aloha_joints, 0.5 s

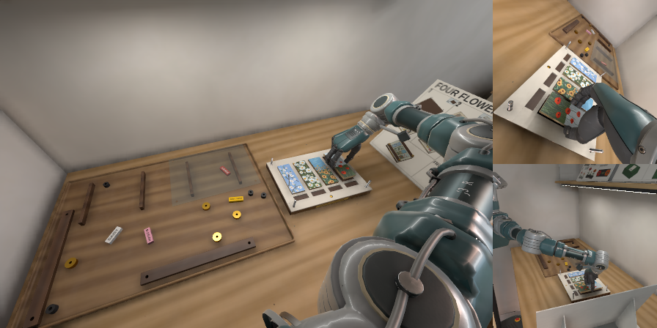R joints 82 95 -103 55 138 -87 -115, 298 -626 48, 0 0 -100, 38 92 0, 44, tips 15 16 124, 24 74 125, 6 74 125, -10 43 56, -22 41 51. Torso joints 638. Base. Head -38 46. Camera 115 -56 560, 55 -42 -72, -61 -79 0
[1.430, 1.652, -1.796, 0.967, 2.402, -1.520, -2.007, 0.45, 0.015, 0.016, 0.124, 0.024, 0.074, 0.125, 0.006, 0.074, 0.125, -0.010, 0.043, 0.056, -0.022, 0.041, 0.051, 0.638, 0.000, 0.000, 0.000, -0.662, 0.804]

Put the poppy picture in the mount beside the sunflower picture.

[1.421, 1.664, -1.807, 0.993, 2.414, -1.481, -2.012, 0.30, 0.015, 0.028, 0.123, 0.023, 0.067, 0.124, 0.006, 0.069, 0.124, -0.011, 0.043, 0.055, -0.021, 0.041, 0.051, 0.638, 0.000, 0.000, 0.000, -0.661, 0.804]
